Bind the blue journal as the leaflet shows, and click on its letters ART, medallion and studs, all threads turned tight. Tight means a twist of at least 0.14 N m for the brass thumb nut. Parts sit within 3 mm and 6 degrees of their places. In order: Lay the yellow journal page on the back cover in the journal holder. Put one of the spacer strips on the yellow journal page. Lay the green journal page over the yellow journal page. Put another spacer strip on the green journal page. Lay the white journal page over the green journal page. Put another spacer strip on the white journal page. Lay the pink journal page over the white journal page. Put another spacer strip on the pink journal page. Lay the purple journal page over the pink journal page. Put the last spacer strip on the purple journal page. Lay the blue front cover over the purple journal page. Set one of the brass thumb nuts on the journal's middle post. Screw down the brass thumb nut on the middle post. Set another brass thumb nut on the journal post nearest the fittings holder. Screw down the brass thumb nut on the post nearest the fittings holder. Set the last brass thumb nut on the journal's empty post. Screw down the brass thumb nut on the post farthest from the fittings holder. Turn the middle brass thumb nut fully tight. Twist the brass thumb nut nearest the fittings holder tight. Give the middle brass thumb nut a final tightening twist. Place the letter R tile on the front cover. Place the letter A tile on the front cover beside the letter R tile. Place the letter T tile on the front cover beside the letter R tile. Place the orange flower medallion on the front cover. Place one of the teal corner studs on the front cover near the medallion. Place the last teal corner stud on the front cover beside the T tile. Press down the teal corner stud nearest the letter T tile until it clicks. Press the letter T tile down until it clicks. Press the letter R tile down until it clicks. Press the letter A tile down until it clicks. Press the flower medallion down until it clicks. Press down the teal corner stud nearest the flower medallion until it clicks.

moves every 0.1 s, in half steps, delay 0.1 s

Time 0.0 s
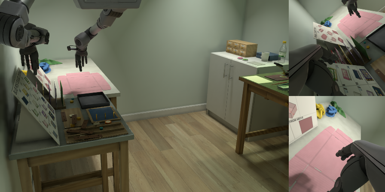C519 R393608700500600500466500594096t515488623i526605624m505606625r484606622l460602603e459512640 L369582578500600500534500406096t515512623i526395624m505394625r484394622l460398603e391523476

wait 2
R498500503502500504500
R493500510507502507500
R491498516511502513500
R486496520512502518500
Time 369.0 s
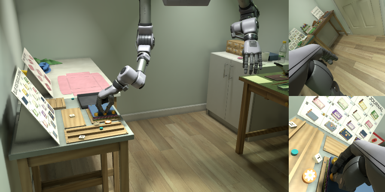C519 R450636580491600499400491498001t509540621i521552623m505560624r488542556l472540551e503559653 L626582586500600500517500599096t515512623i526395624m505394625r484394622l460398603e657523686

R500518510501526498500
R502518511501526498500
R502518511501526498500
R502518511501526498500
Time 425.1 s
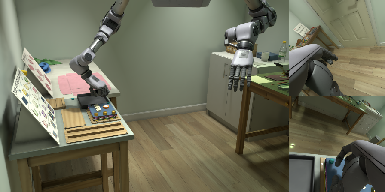C519 R434631616497599512596506474011t515529608i522565609m505543574r489540566l473537560e450534665 L593582522500600500542500591096t515512623i526395624m505394625r484394622l460398603e650523611

R483504496497514500500
R494502498
hold
hold
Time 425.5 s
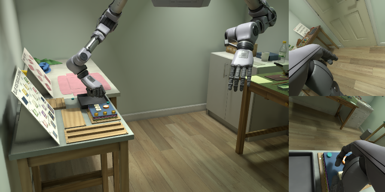C519 R433631615498599511595506470011t515529608i522565609m505543574r489540566l473537560e449534665 L593582522500600500542500591096t515512623i526395624m505394625r484394622l460398603e649523611

hold
B498498493
B495494478
B491489461
R499500504 B488485447
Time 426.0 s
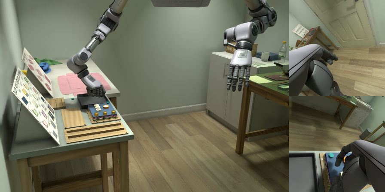C519 R433631622498599511594506466011t515529608i522565609m505544574r489540566l473537560e451534673 L588581522500600500546500589096t515512623i526395624m505394625r484394622l460398603e648523607

B486483440
B486484442
B489487451
B493491466
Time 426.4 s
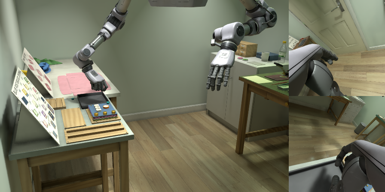C519 R434631652500599511586506449011t515529608i522565609m505543574r489540566l473537560e461533696 L568582525500600500562500579096t515512623i526395624m505394625r484394622l460398603e644523598

B497496484
hold
hold
hold
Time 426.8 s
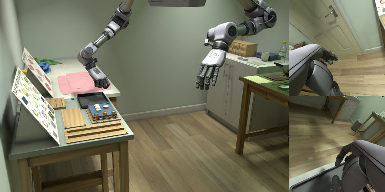C519 R435631656500599511584505447011t515529608i522565609m505543574r489540566l473537560e463533700 L565581525500600500564500577096t515512623i526395624m505394625r484394622l460398603e643523596

hold
R479504502499516502500t500498500i500501500
R456508503500534503500
R435512505499550504500i500501500
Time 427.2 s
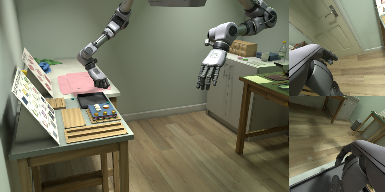C519 R432632656500599511580506440012t515528608i523565609m505544574r489540566l473537560e460532700 L566582525500600500564500577096t515512623i526395624m505394625r484394622l460398603e643523596

R425516506498560506500
R417516507500564507500
R417516507500564507500
R418516505500564507500
